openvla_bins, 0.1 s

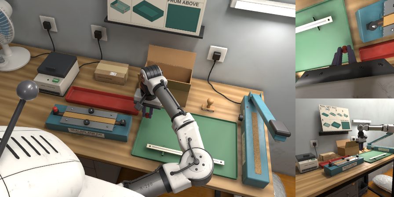R -2 67 1067, -6 68 73, -97 -22 13, 17. Base. Camera 945, 5 -67 -74

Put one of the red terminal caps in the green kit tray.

141 134 138 128 128 128 22 128 128 128
